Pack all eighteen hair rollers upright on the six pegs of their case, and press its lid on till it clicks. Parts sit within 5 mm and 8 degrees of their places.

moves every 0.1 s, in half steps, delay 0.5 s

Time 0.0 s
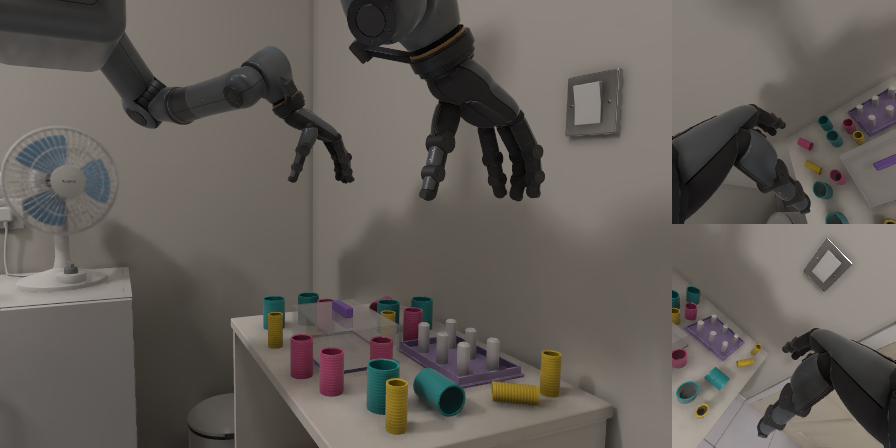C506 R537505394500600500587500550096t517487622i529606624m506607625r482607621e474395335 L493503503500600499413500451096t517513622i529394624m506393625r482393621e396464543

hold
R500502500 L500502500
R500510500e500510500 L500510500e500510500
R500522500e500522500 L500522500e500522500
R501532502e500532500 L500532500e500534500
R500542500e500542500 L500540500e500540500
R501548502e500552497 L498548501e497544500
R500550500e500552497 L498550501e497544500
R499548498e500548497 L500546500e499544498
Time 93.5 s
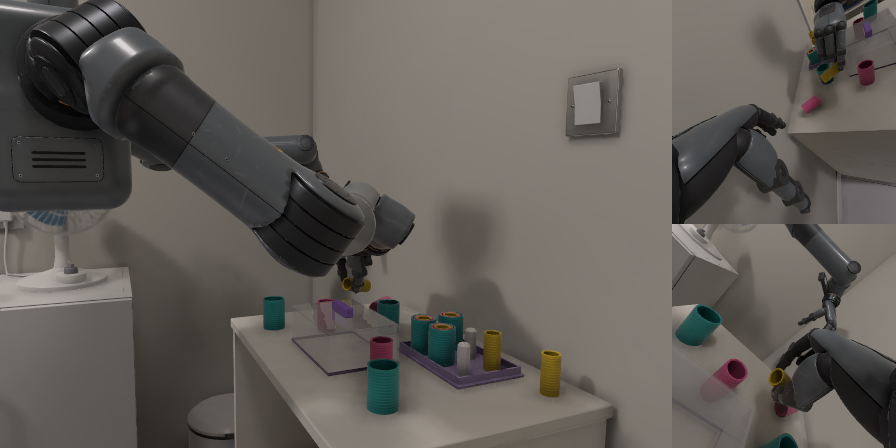C506 R510555506496590544467457584010t516528623i525565625m506544564r487541557e493515380 L500542572500600500414500551096t517513622i529394623m506393625r482393621e397489557

R526492458506526525500
R526492458506526525500
R526492458506526525500
R525492459506526525500
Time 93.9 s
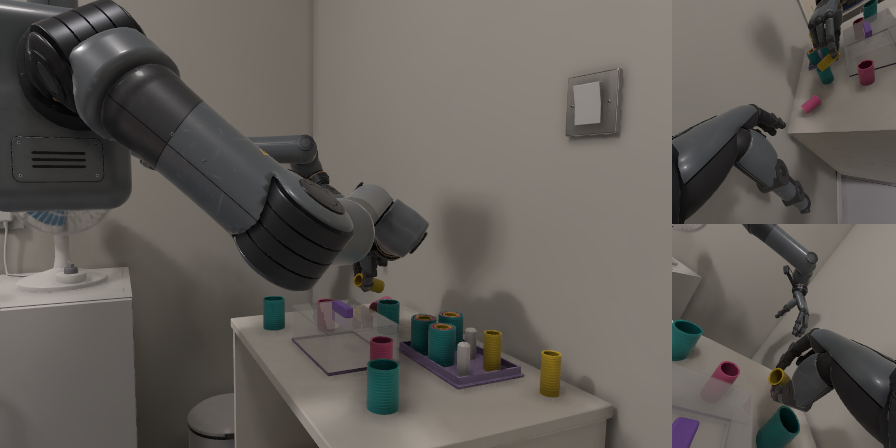C506 R515553497489586550493449586011t517528623i525565625m506545564r486543556e490516370 L500542572500600500414500551096t517513622i529394623m506393625r482393621e397489557

R525492459506526525500
R525494459506526525500
R525492459506526525500
R525494459506526525500
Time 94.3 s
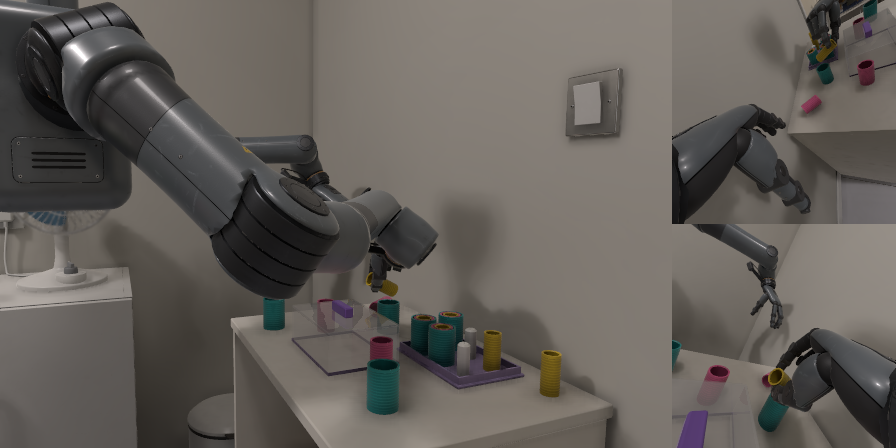C506 R521550488483581556520447582011t517528623i525565625m506545564r486543556e486515361 L500542572500600500414500551096t517513622i529394623m506393625r482393621e397489557

R525492459506526525500
R525492459506526525500
R523492461506526525500
R523494461506526525500
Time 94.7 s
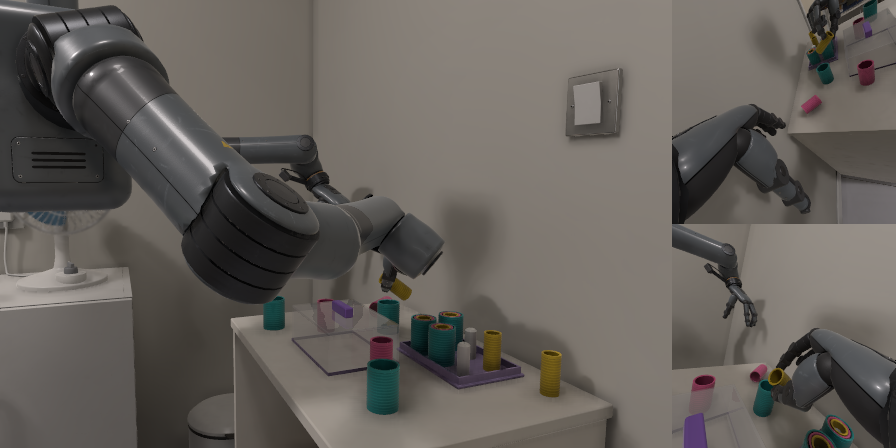C506 R526549480480574564546450573011t517528623i525565625m506545564r486543556e482514354 L500542572500600500414500551096t517513622i529394623m506393625r482393621e397489557

R520494460506526525500
R520494460506526525500
R523494461505526526500
R523492461505526526500
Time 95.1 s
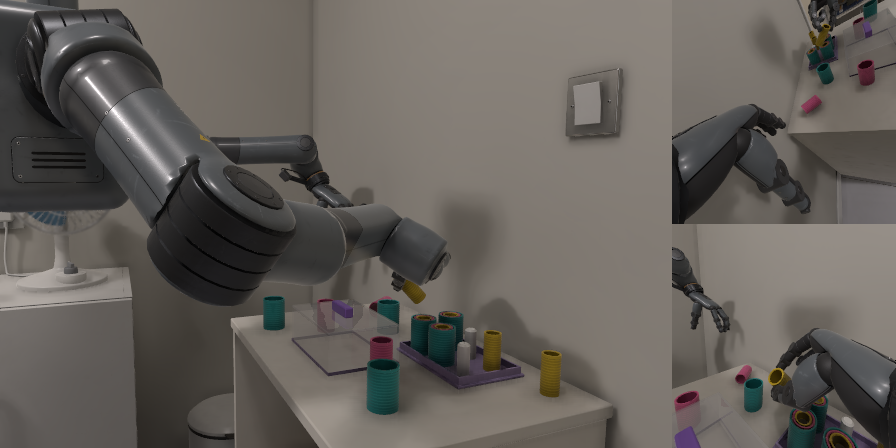C506 R532546471479567571568458560011t517528623i525565625m506545564r486543556e476514348 L500542572500600500414500551096t517513622i529394623m506393625r482393621e397489557

R522492459506526525500
R522494459506526525500
R520494460506526525500
R520494460506526525500
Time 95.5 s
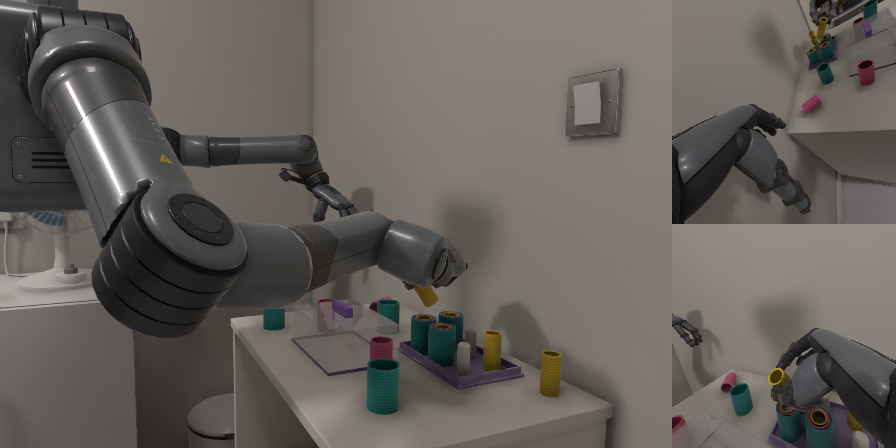C506 R537545462481560578586471543011t517528623i525565625m506545564r486543556e466521346 L500542572500600500414500551096t517513622i529394623m506393625r482393621e397489557

R521496462506526525500
R521500462506526525500
R520504463506526525500
R516512468505524524500
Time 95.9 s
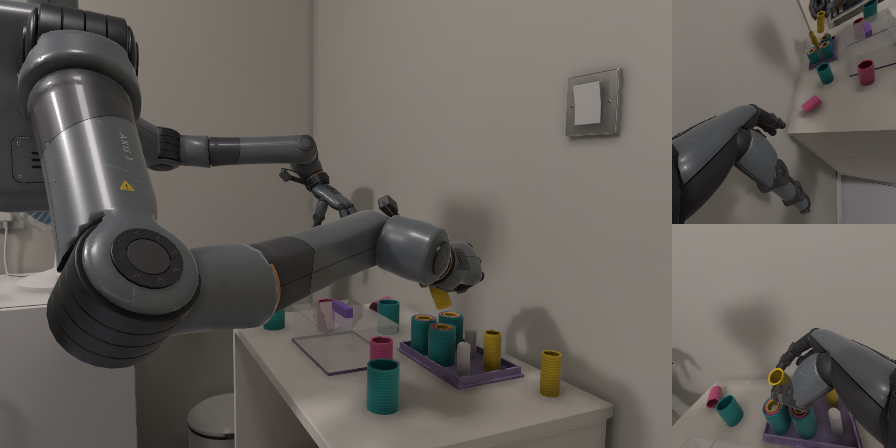C506 R542543454486554583596488524011t517528623i525565625m506545564r486543556e457526347 L500542572500600500414500551096t517513622i529394623m506393625r482393621e397489557

R513520473503522520500
R506522485502516513500
R502518496502508509500
R498512501
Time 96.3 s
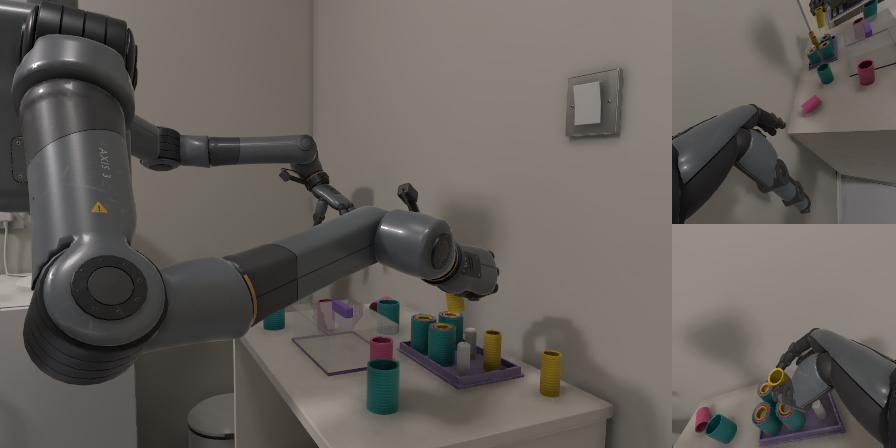C506 R547542445493547588600507504011t517528623i525565625m506545564r486543556e452531350 L500542572500600500414500551096t517513622i529394623m506393625r482393621e397489557

hold
R500500500
hold
hold
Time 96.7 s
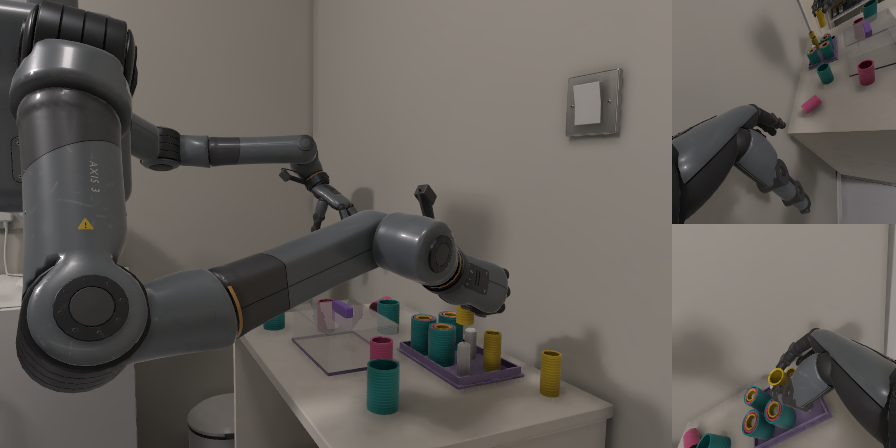C506 R550546440500544590597520490011t517528623i525565625m506545564r486543556e448534354 L500542572500600500414500551096t517513622i529394623m506393625r482393621e397489557

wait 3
R500514500499500498500
R500528500497500500500
R500530500
R500522500
R500520500
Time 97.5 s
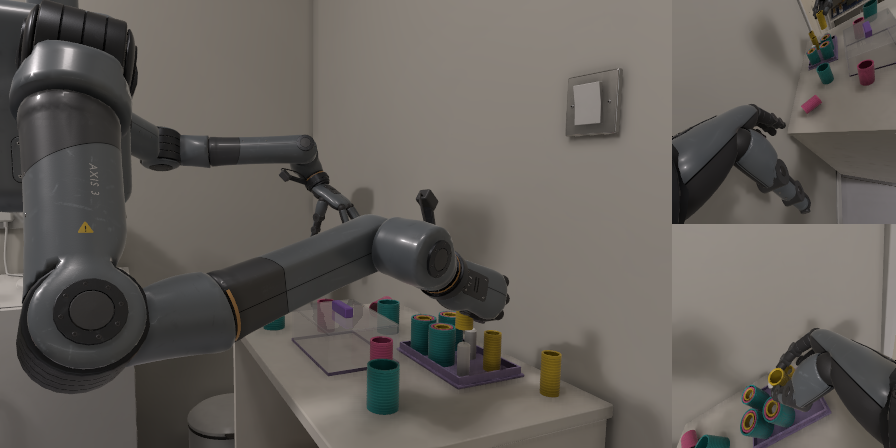C506 R550547441500545589597521490011t517528623i525565625m506545564r486543556e448534354 L500542572500600500414500551096t517513622i529394623m506393625r482393621e397489557

R497522500
R497534500
R500546500t504510498i499489497
R500544500
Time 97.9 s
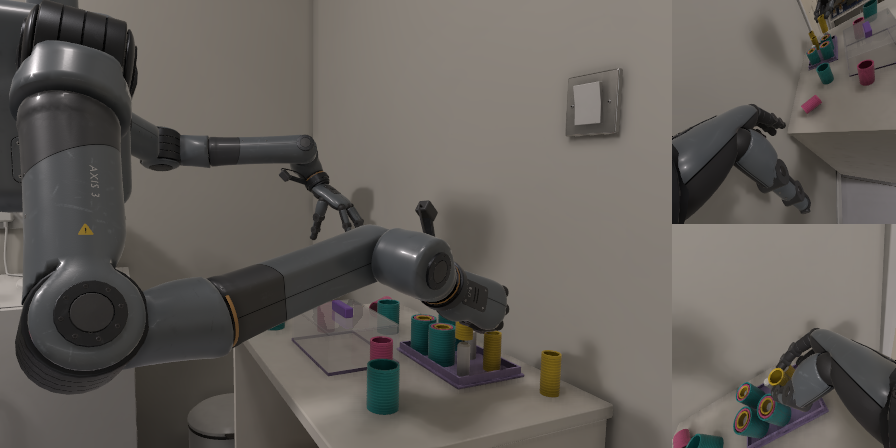C506 R550552441500546589597521490011t517528623i525565625m506545564r486543556e448534355 L500542572500600500414500551096t517513622i529394623m506393625r482393621e397489557

R500534500
R500520500
hold
hold
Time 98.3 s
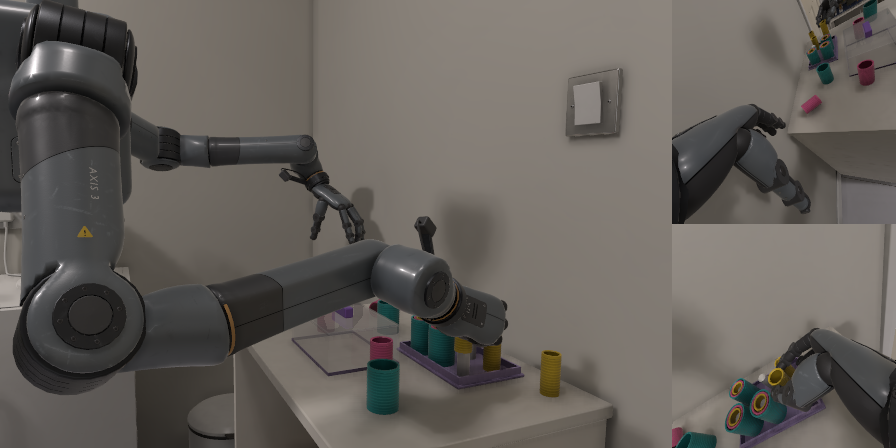C506 R550559440500546589597521490011t517528623i525565625m506545564r486543556e447535356 L500542572500600500414500551096t517513622i529394623m506393625r482393621e397489557

hold
Rt501505499i500495499
R500500500t500499500i500499500
Ri500501500
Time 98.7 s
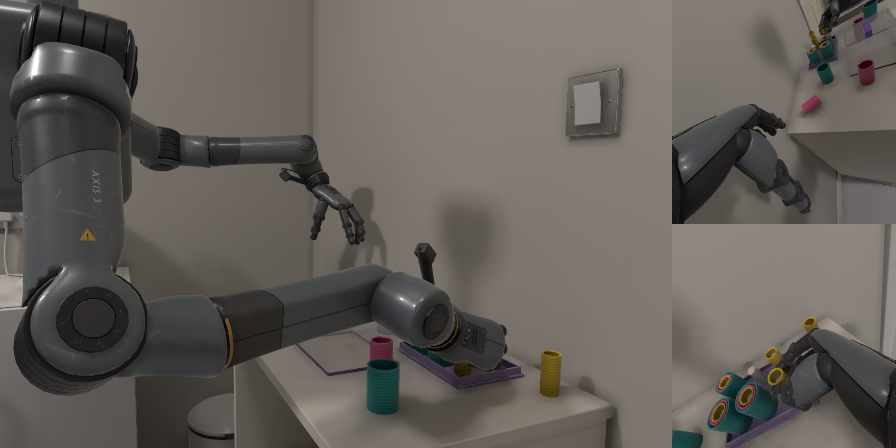C506 R550565441500546589597521490011t518527624i525565625m506545564r486543556e447536357 L500542572500600500414500551096t517513622i529394623m506393625r482393621e397489557

Rt500498500i500501500
R499498498t500498500i500502500
R499492498t500497500i500503500e501496494
R500482500t500492500i501508500m500499504r500498504e502496493
R498474504497502500500t500488500i501513500m500499507r500497506
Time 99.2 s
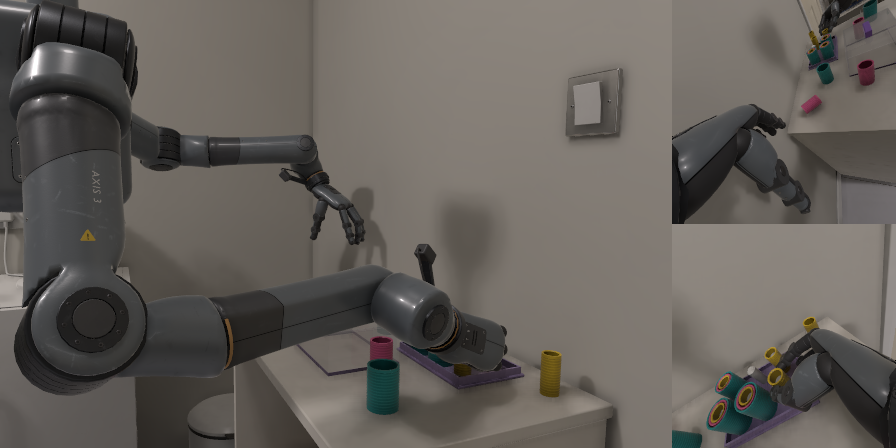C506 R550565441500546589597521490013t518526624i525566625m506545564r486543556e447536357 L500542572500600500414500551096t517513622i529394623m506393625r482393621e397489557

R494458519494506499500t499488500i501512500m500499507r500498507
R487444540490510497500m500500506r500499506
R477456567486514498500m500500504r500500504
R470478587486516498500m500500503
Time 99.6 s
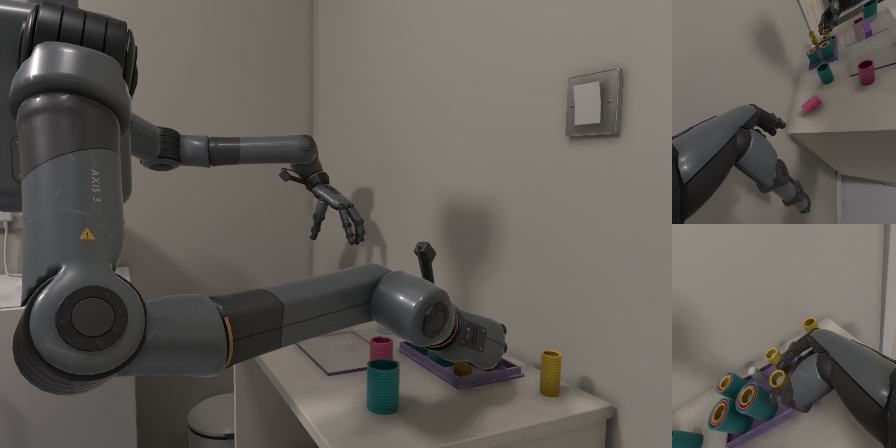C506 R550563441500546589597521490019t518522624i526570625m506544565r486542557e447535356 L500542572500600500414500551096t517513622i529394623m506393625r482393621e397489557

R466490598486516498500r500500501e480526594
R465498601485516496500r500500501e499514573
R467498599485516496500e521504549
R467500597485516496500e541498539
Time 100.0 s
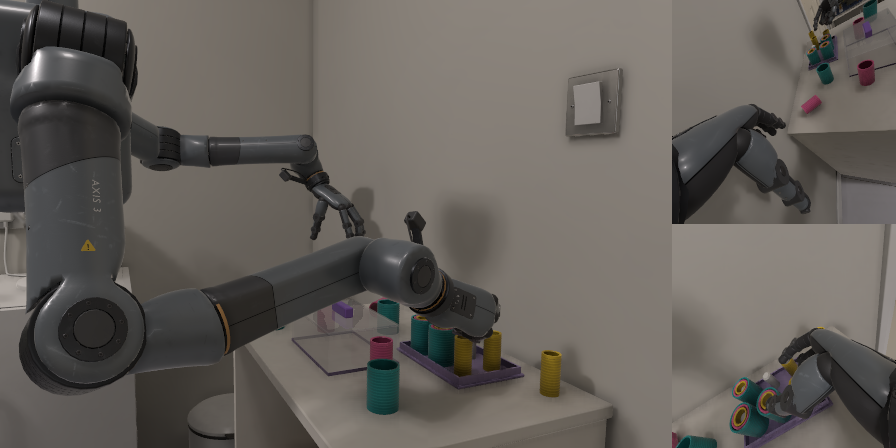C506 R547554448507552585596519481036t517511624i527582625m506544573r487540565e444540366 L500542572500600500414500551096t517513622i529394623m506393625r482393621e397489557

R469500595485516496500e557492540
R469500595485516496500e566488545
R468500598486518498500e575480557
R468502598486516498500e576472568
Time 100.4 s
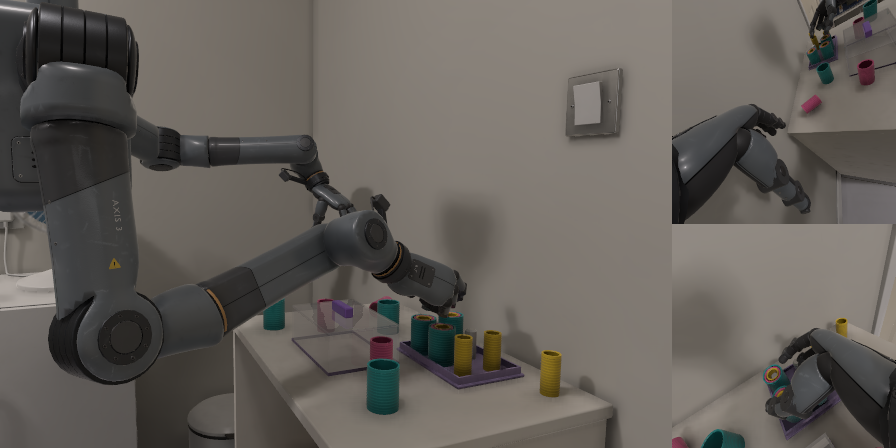C506 R540553470518561577593514467036t517510624i527582625m506543574r487540566e443544382 L500542572500600500414500551096t517513622i529394623m506393625r482393621e397489557

R468500598486516498500e571464582
R469502595486516498500e558458594
R468510594486516498500e527458607
R468522591486514498500e500460610
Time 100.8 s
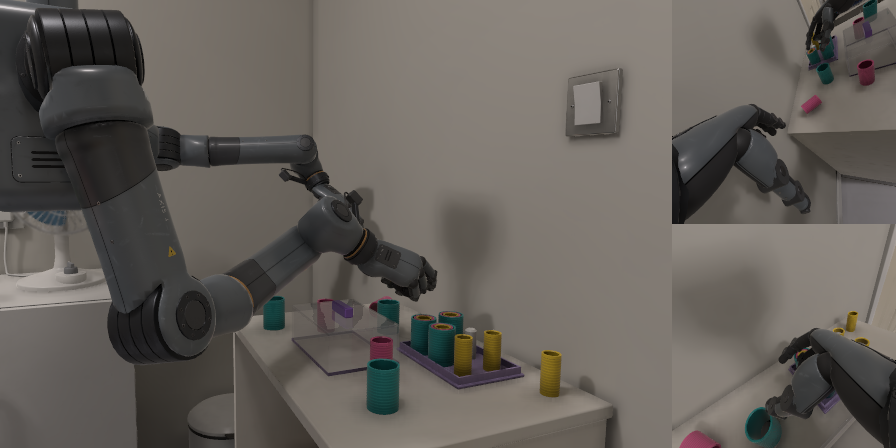C506 R533553490529568567588507454036t517510624i527582625m506543575r487540567e457541393 L500542572500600500414500551096t517513622i529394623m506393625r482393621e397489557

R473538575492508499500e496462585
R481552554e505466554
R492548526e512476526
R499532508e513486510
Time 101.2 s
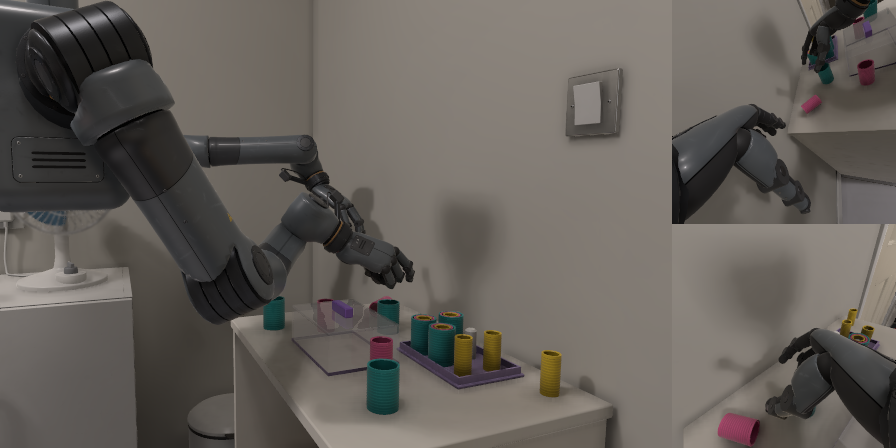C506 R527555511539574555582500442036t517510624i527582625m506543575r487540567e469532413 L500542572500600500414500551096t517513622i529394623m506393625r482393621e397489557

R500516500e508494501
R499506498e504500499
R499500498500500500500
R500500500
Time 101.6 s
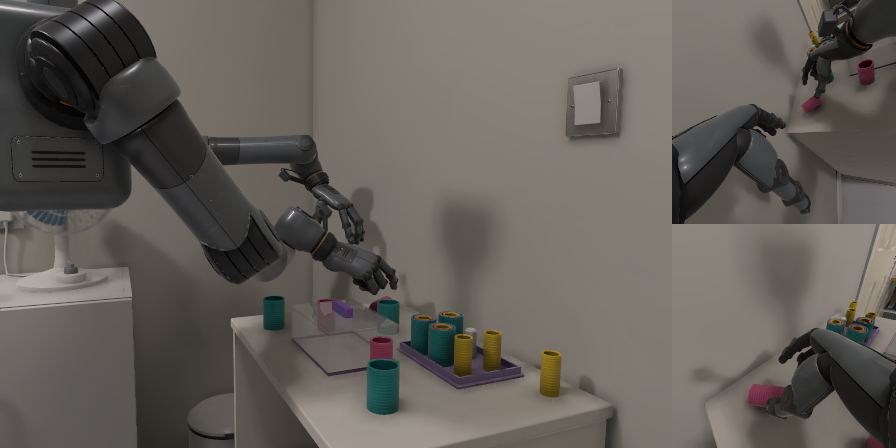C506 R522564524542576550579496439036t517510624i527582625m506543575r487540567e469525428 L500542572500600500414500551096t517513622i529394623m506393625r482393621e397489557

R500500500
hold
hold
hold
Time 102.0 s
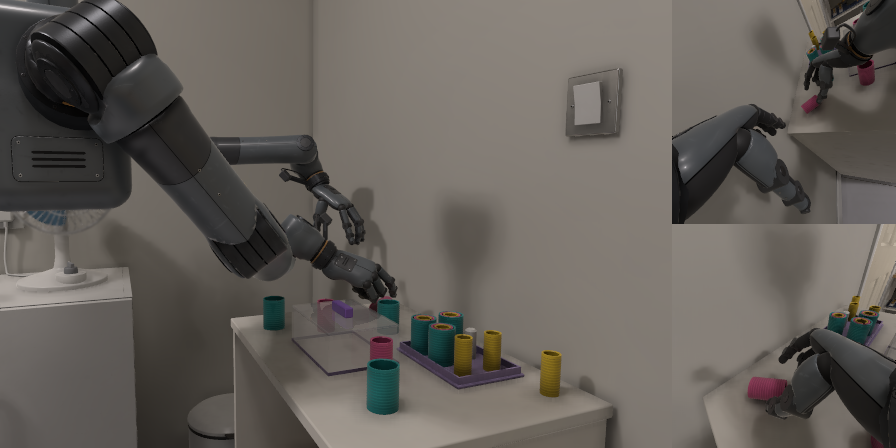C506 R522567524542576550579497439036t517510624i527582625m506543575r487540567e470524428 L500542572500600500414500551096t517513622i529394623m506393625r482393621e397489557

R501514502500498500500t500504500i499495500e506496501
R504526502e511492502
R506530501t500504500i499495500e506494505
R502528499t500503500i499495500e498498504
R498520501t500503500i499495500e498498504
R500512500t500504500i499494500e502496503
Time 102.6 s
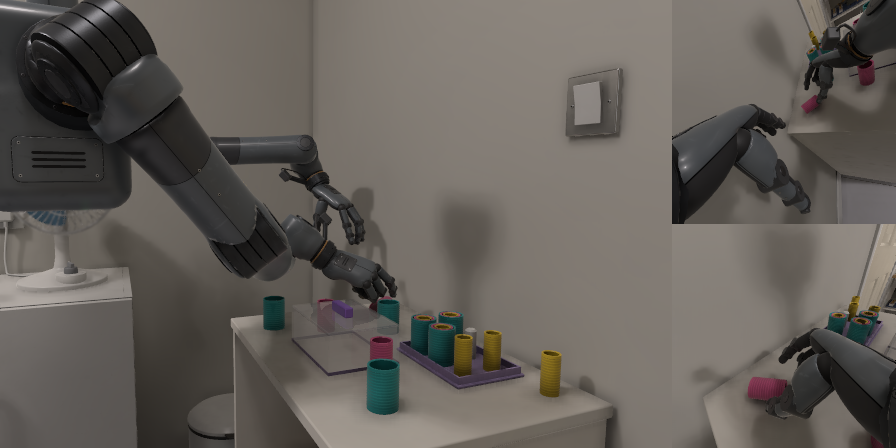C506 R522567524542576550579497439036t517510624i527582625m506543575r487540567e470524428 L500542572500600500414500551096t517513622i529394623m506393625r482393621e397489557

Rt500504500i499494500
Rt500504500i499494500
Rt500505500i499494500
Rt500505500i499494500
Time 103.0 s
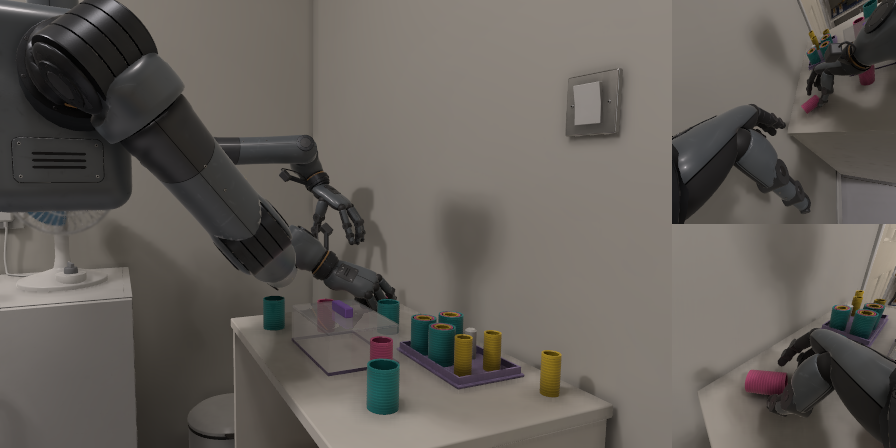C506 R523573524541576551580497440028t517515624i526575625m506543575r487540567e471523429 L500542572500600500414500551096t517513622i529394623m506393625r482393621e397489557

Rt500502500i500496499
Rt501506499i500493498m500500499r500500499
R500498500t501510498i499490496m500500497r500500497
R500494500t501511498i499490497
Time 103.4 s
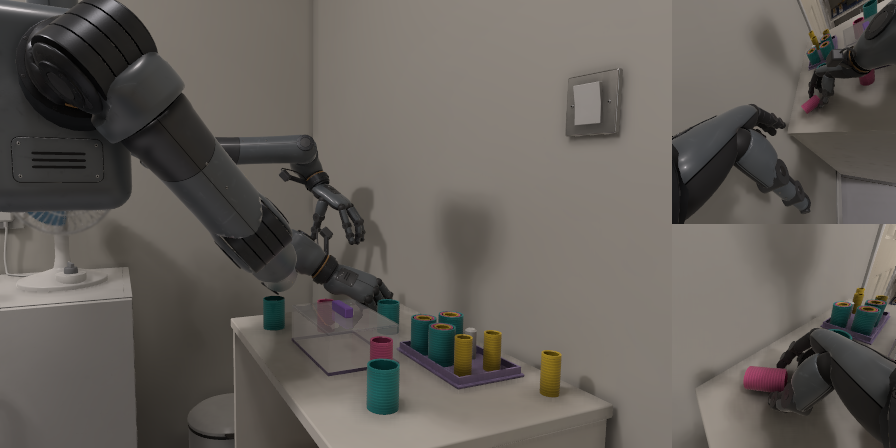C506 R523574524541576551580497440020t517519624i525567625m506543575r487540567e471523429 L500542572500600500414500551096t517513622i529394623m506393625r482393621e397489557

R500484500t501513498i499488497m500500497r500500497
R499472498497498500500m500500497r500500497
R502456496487492500500t503512498m500500497r500500497e524490489
R507446490476486498500m500500497r500500497e536482485
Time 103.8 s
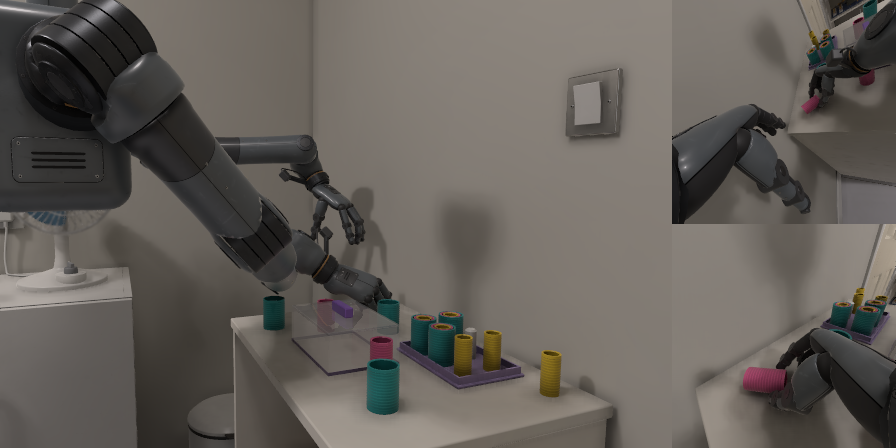C506 R523574524541576551580497440018t517520624i525566625m506543574r487540566e471523429 L500542572500600500414500551096t517513622i529394623m506393625r482393621e397489557

R511444477470482497500e541482475
R514446462468482497500m500500497r500501497e541486465
R516454451468482497500e541490457
R519464446468480497500m500500497r500501498e533496453
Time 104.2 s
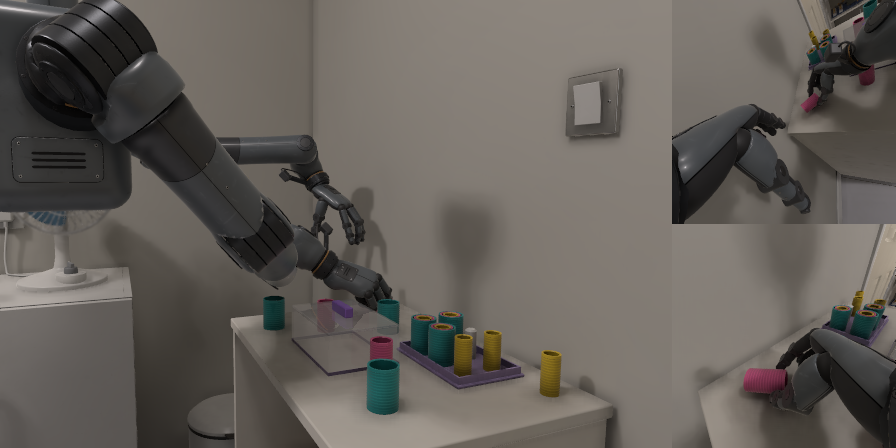C506 R523570524540577550581495441017t515521624i525565625m506544570r487540562e474522428 L500542572500600500414500551096t517513622i529394623m506393625r482393621e397489557

R520472443468480497500
R520476440468482497500
R520482440468482497500m500501499r500501499
R521484437468482497500
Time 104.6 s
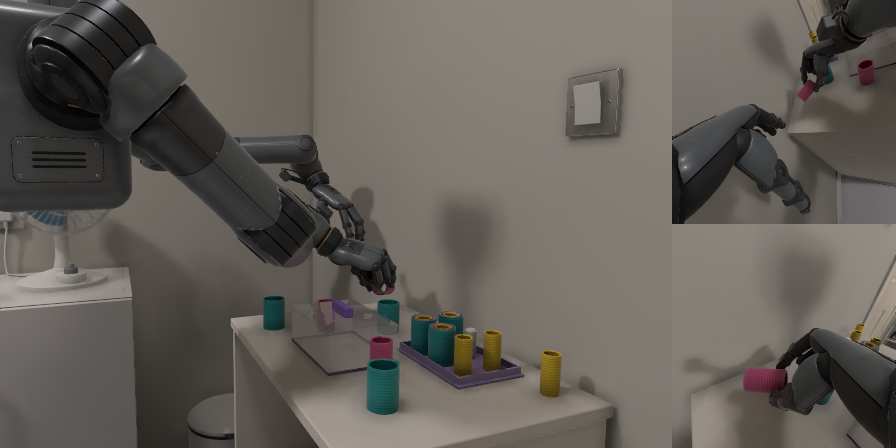C506 R525558517537586536587482455018t516520624i525565625m506544566r487541558e483519420 L500542572500600500414500551096t517513622i529394623m506393625r482393621e397489557

R521484437468480497500
R520484440468480497500e531474447
R520484440468482497500e530470450
R519484438468482497500e525470449
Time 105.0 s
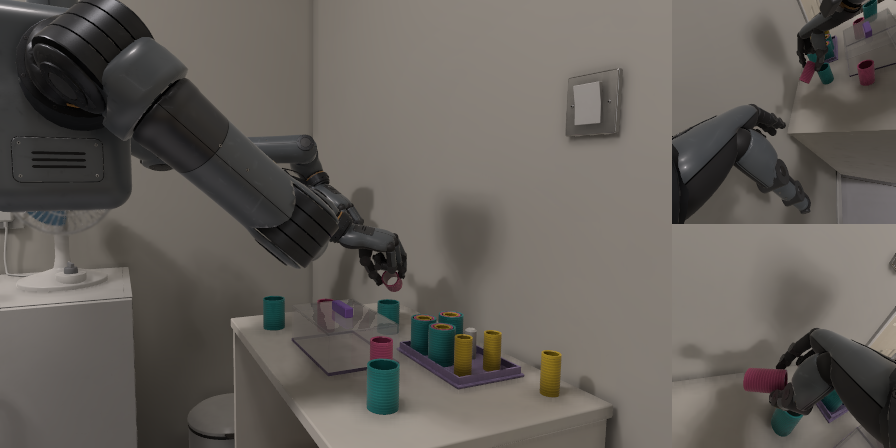C506 R530552504535592520592470474018t516520624i525565625m506544564r487542557e490517409 L500542572500600500414500551096t517513622i529394623m506393625r482393621e397489557

R519486438468482497500
R519486438468482497500
R520486440469482498500
R520486440466480498500
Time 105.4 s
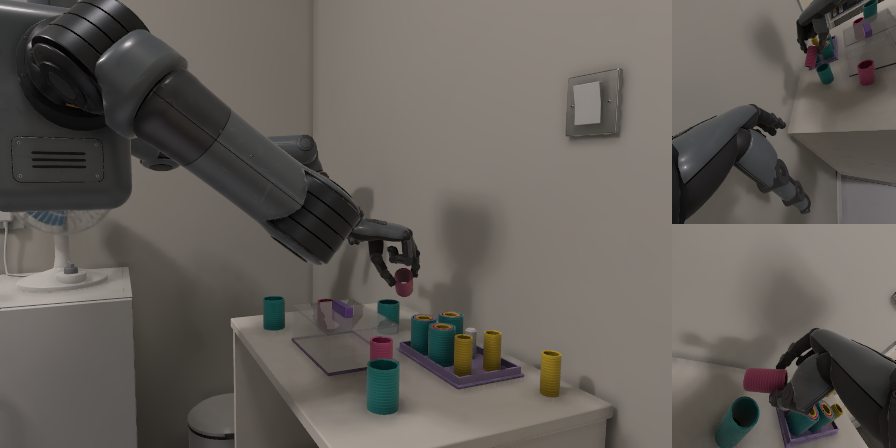C506 R534549490536593502593464497018t516520624i525565625m506545563r486542556e496512398 L500542572500600500414500551096t517513622i529394623m506393625r482393621e397489557

R517486440466480498500e513460450
R519486438468482497500e510458450
R519486438468482497500e506462451
R518488437468482497500e503462450
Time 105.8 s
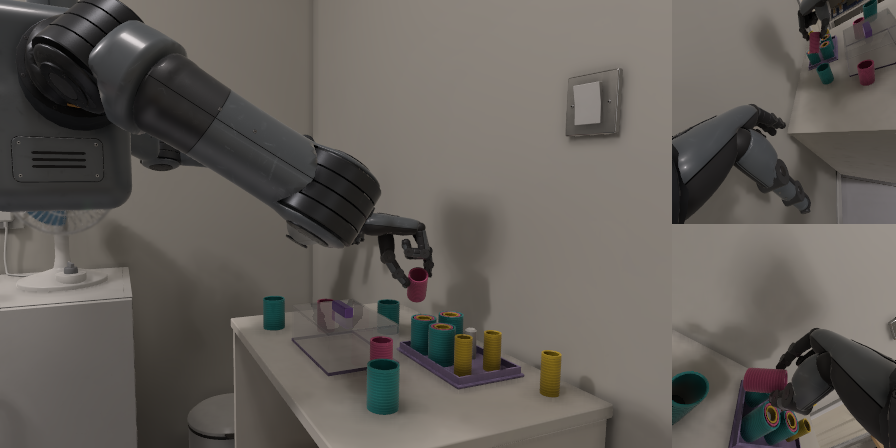C506 R538546476540591485591463519018t516520624i525565625m506545563r486543556e500506386 L500542572500600500414500551096t517513622i529394623m506393625r482393621e397489557

R519490438469482498500e500460450
R517496440469482498500e495464454
R514508445470482497500e493470460
R513520453473484497500
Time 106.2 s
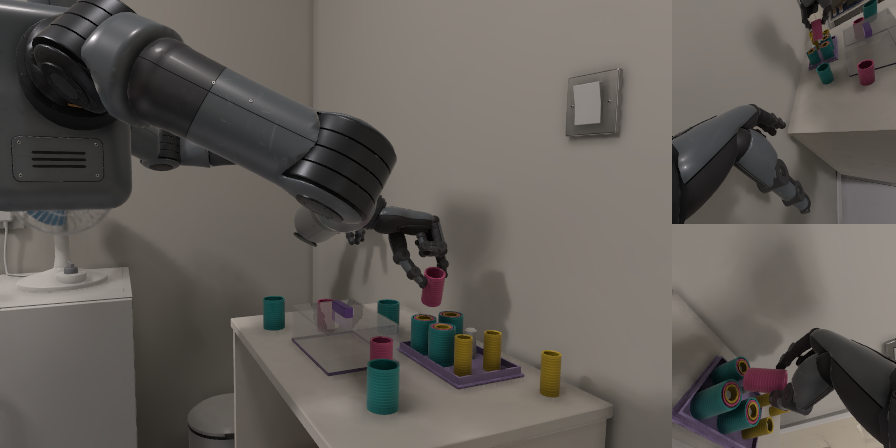C506 R543542462545584469586469541018t516520624i525565625m506545563r486543556e502497375 L500542572500600500414500551096t517513622i529394623m506393625r482393621e397489557

R507524472482490499500
R503524490490494500500
hold
R498504501499500498500
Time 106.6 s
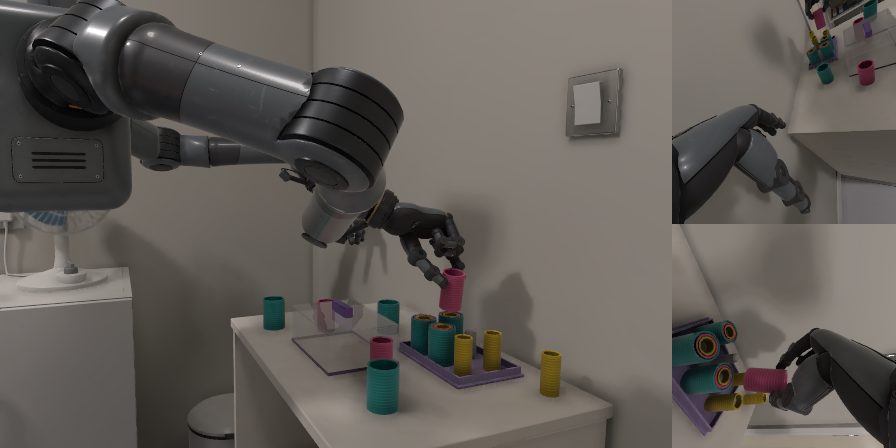C506 R547541448552573457578479559018t516520624i525565625m506545563r486543556e501490365 L500542572500600500414500551096t517513622i529394623m506393625r482393621e397489557

hold
R500500500
hold
hold
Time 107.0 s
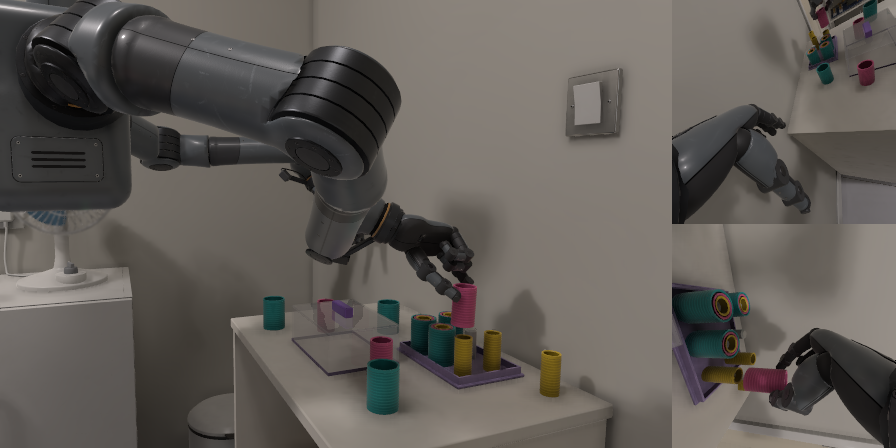C506 R549546443556567452573486567018t516520624i525565625m506545563r486543556e500489363 L500542572500600500414500551096t517513622i529394623m506393625r482393621e397489557

hold
R501504504498500497500
R500508507496500495500
R502510506
R501510502
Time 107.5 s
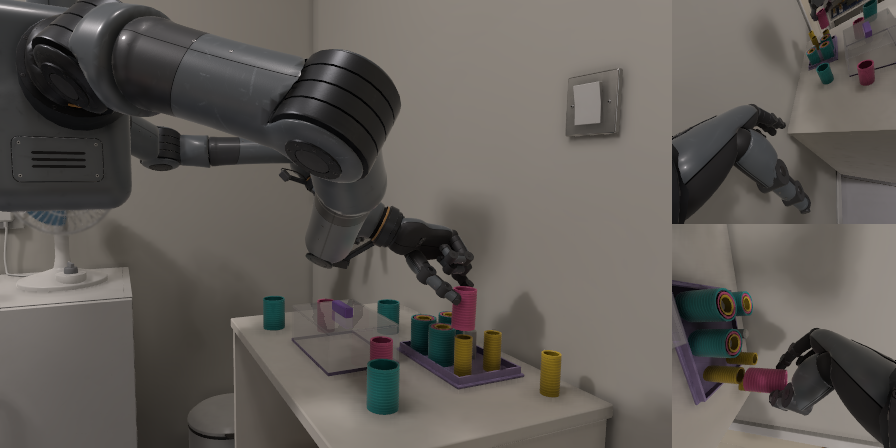C506 R549546443557567452573486567018t516520624i525565625m506545563r486543556e501490363 L500542572500600500414500551096t517513622i529394623m506393625r482393621e397489557

R500514500
R499516498
R500520500
R500524500
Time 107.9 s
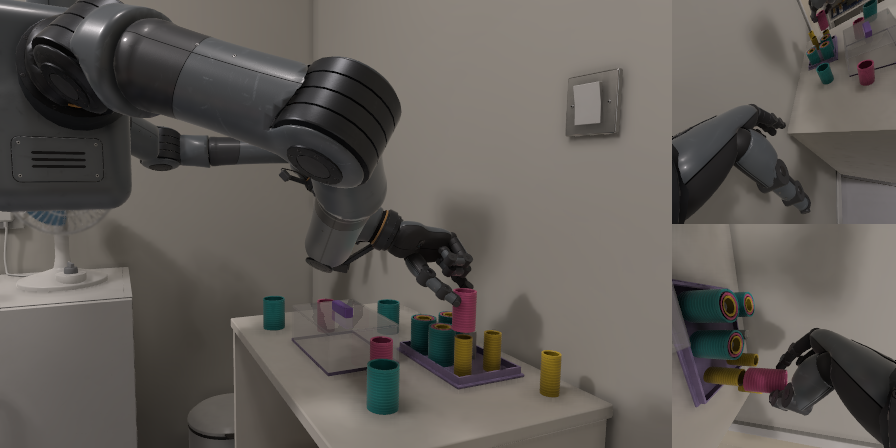C506 R549547444558565451573485567018t516520624i525565625m506545563r486543556e501491365 L500542572500600500414500551096t517513622i529394623m506393625r482393621e397489557

R500534500
R497544500
R499546498t504512498i499488496e498516511
R500540500
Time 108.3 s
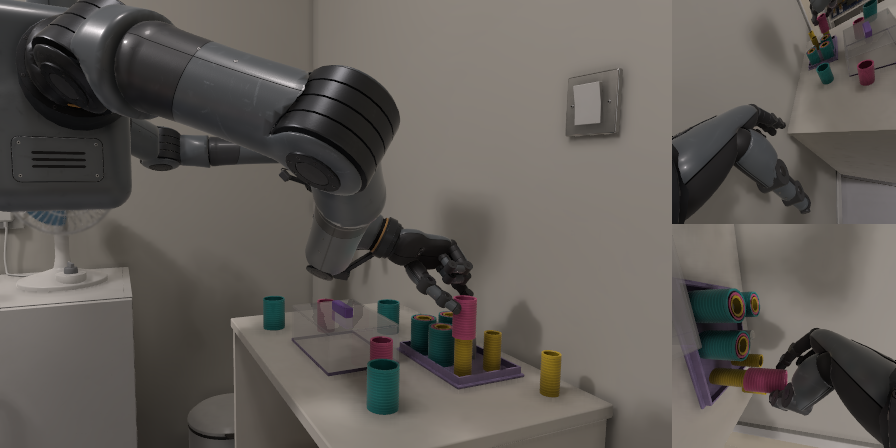C506 R549551444558565451573485567018t516520624i525565625m506545563r486543556e501493366 L500542572500600500414500551096t517513622i529394623m506393625r482393621e397489557

R500530500
R500520500
hold
hold
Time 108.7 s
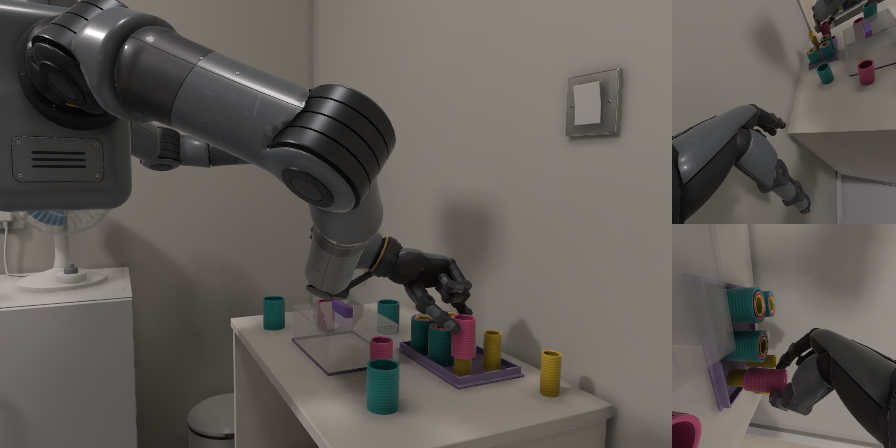C506 R549559444558565451573485567018t517520624i525565625m506545563r486543556e500497368 L500542572500600500414500551096t517513622i529394623m506393625r482393621e397489557

hold
R500502500t501506499i500494498
Rt499500500i500499500
Rt500499500i500501500
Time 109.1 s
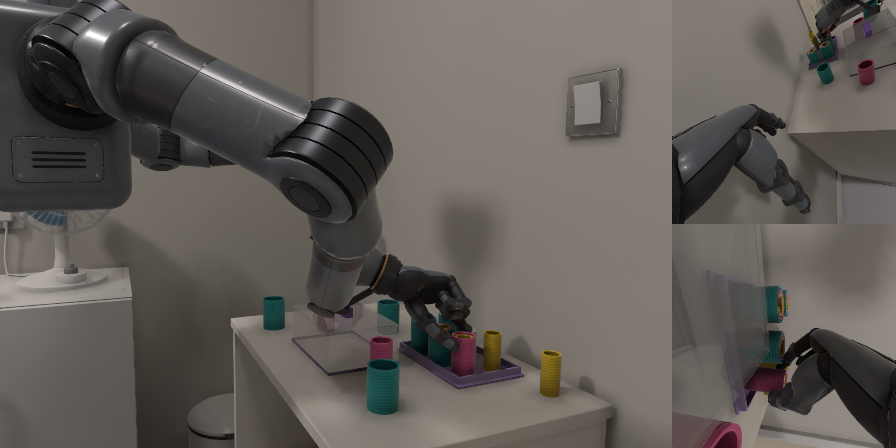C506 R549564444558565451573485567018t518520624i525565625m506545563r486543556e499499369 L500542572500600500414500551096t517513622i529394623m506393625r482393621e397489557

Rt500499500i500501500
R499498498t501498500i500502500
R499494498t500497500i500503500
R500484500t500493500i501511500m500499504r500499504
R498474501t499491500i501513500m500499507r500498506
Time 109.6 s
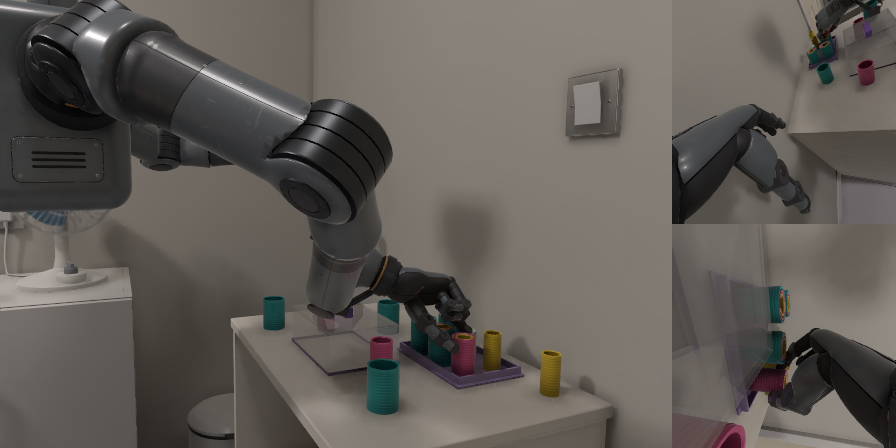C506 R549564444558565451573485567020t517519624i525566625m506545563r486543556e499499369 L500542572500600500414500551096t517513622i529394623m506393625r482393621e397489557

R494468499508502507500t500495500m500499508r500498507
R488466497516504515500t500499500m500500506r500499505
R474472495521506522500m500500504r500500504
R461480494524506522500e493476468
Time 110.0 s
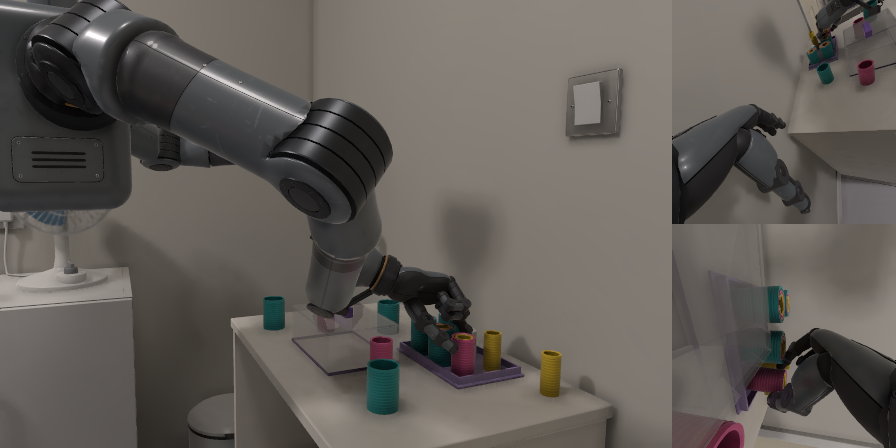C506 R549564444558565451573485567024t517516624i526569625m506545564r486542556e499498368 L500542572500600500414500551096t517513622i529394623m506393625r482393621e397489557

R458486494524506522500t500501500m500501502r500500502
R458488494522506523500
R456492495522506523500m500500501
R458494494522508523500
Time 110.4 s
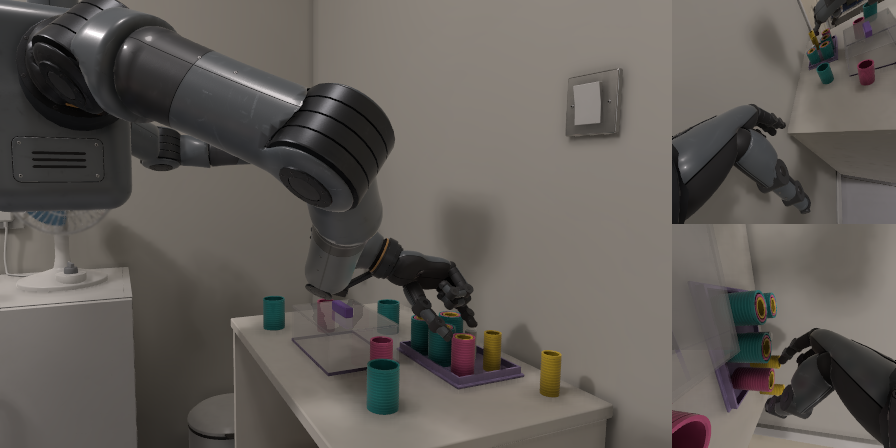C506 R547557444552573455575486564035t517510624i527581625m506543573r487540564e499494363 L500542572500600500414500551096t517513622i529394623m506393625r482393621e397489557

R458494494522508523500
R456496495524506522500
R455502493525506524500
R457506492523506525500
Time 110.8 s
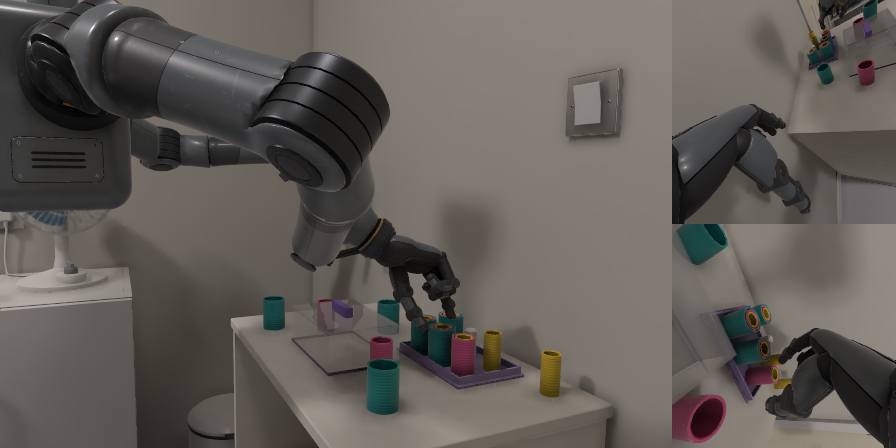C506 R537555443536587468580489559035t517511624i527581625m506544575r487540567e496490355 L500542572500600500414500551096t517513622i529394623m506393625r482393621e397489557

R464514495521506522500
R474520495519506518500
R485520496514504515500
R494516499509502508500
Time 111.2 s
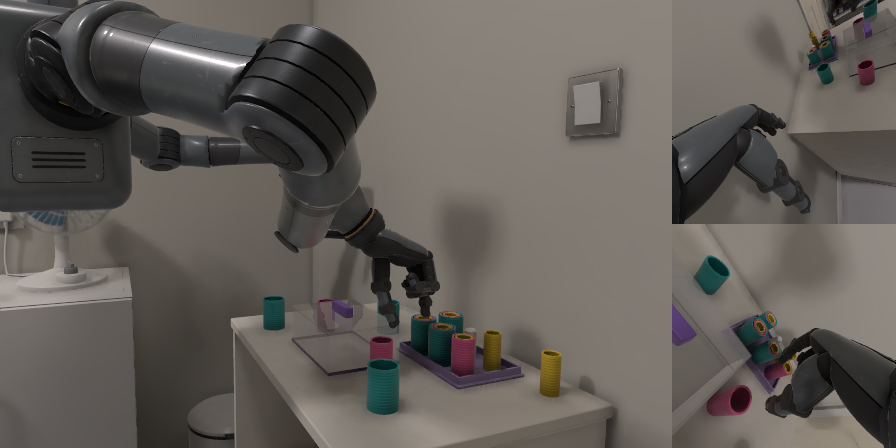C506 R526554442519597483585493553035t517511624i527581625m506544575r487540567e492486348 L500542572500600500414500551096t517513622i529394623m506393625r482393621e397489557

R499508498505500504500
R502502499501500502500
Re504492502
hold
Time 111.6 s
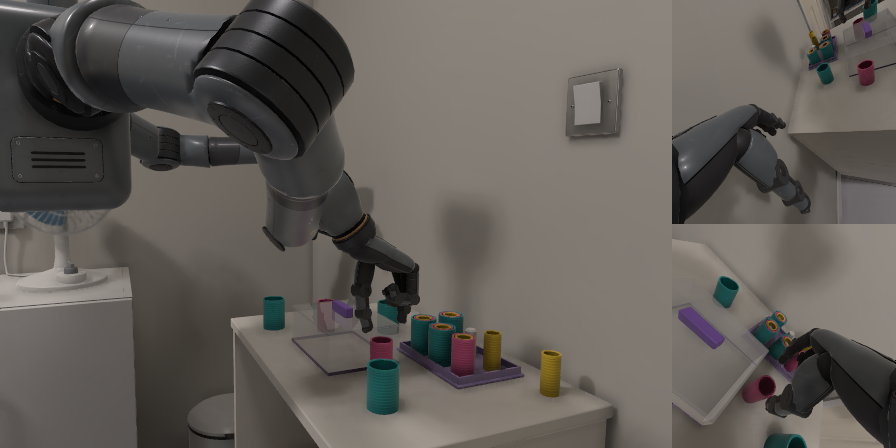C506 R519558441503600497588499548035t517511624i527581625m506544575r487540567e489484343 L500542572500600500414500551096t517513622i529394623m506393625r482393621e397489557

hold
hold
hold
R498514501t500501500i500497500
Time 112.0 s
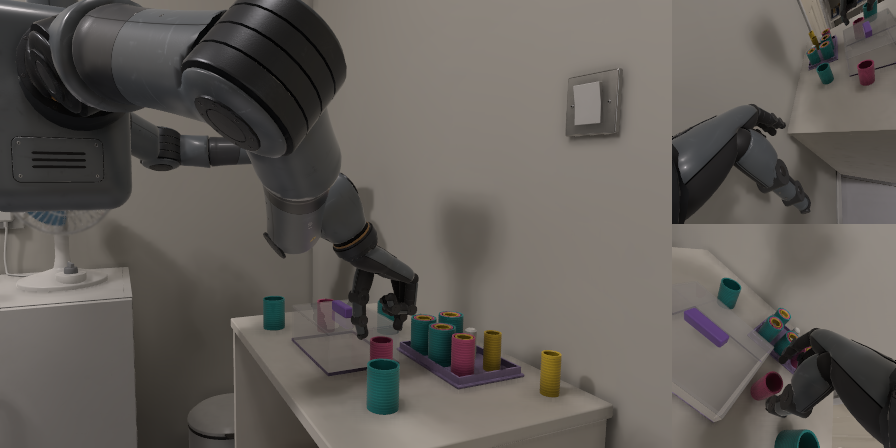C506 R518559441500600500588500548035t517511624i527581625m506544575r487540567e488484343 L500542572500600500414500551096t517513622i529394623m506393625r482393621e397489557

R497526502t500504500i500495500
R498528501
R500522500t500504500i500494500
R499514498t499504500i499494500
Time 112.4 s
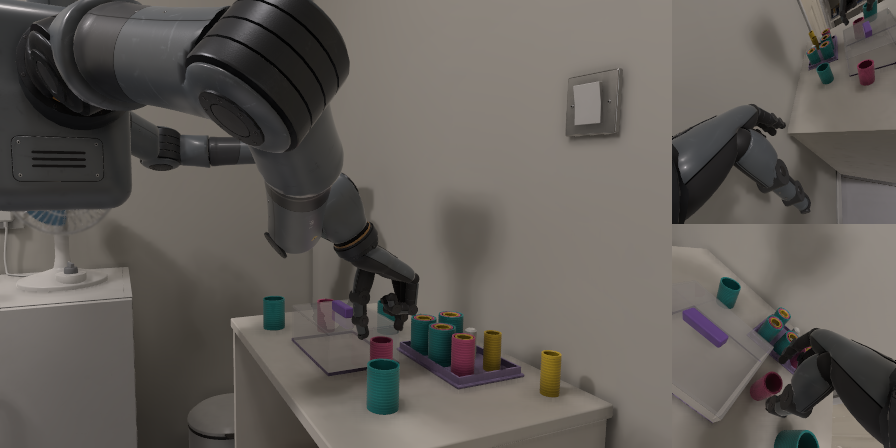C506 R519559441500600500588500548035t517511624i527581625m506544575r487540567e489484343 L500542572500600500414500551096t517513622i529394623m506393625r482393621e397489557

R499508498i499494500
Rt500504500i500493500
Rt500505500i499493500
Rt500505500i499493500
